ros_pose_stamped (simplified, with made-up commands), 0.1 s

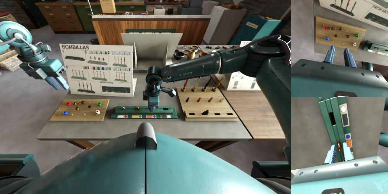R 406 -34 51, 0 0 -100, -100 0 0, 24. L 421 377 190, 0 1 -100, 0 -100 -1, 30. Base. Head 0 50. Camera 107 0 492, 64 0 -77, 0 -100 0
right_pose: {position: {x: 0.4057, y: -0.0343, z: 0.0506}, orientation: {x: 0.706, y: -0.708, z: 0.000, w: 0.002}}
right_gripper: {position: 0.0238}
left_pose: {position: {x: 0.4208, y: 0.3773, z: 0.1897}, orientation: {x: -1.000, y: 0.000, z: 0.000, w: 0.003}}
left_gripper: {position: 0.0298}
base: {forward: 0.0000, left: 0.0000, turn_left: 0.000}
head: {pan: 0.001, tilt: 0.871}

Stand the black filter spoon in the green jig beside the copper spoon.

right_pose: {position: {x: 0.4047, y: -0.0493, z: 0.0796}, orientation: {x: 0.706, y: -0.708, z: 0.001, w: 0.002}}
left_pose: {position: {x: 0.4209, y: 0.3770, z: 0.1897}, orientation: {x: -1.000, y: -0.001, z: -0.001, w: 0.003}}
base: {forward: -0.0002, left: -0.0002, turn_left: 0.000}
